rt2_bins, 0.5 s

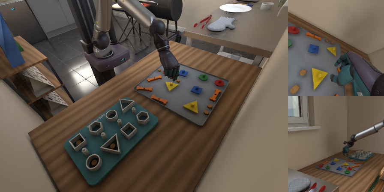R 632 93 105, 0 0 -100, 98 -21 0, 17, tips 15 24 124, 15 70 125, 7 43 74, -10 40 66, -21 39 60. Base. Camera 1000 -356 564, -56 41 -72, 64 77 -7

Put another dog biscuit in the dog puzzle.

0 117 188 99 128 128 127 209 128 128 128 128 128 128 128 128 128 128 128 128 128 128 128 128 128 128
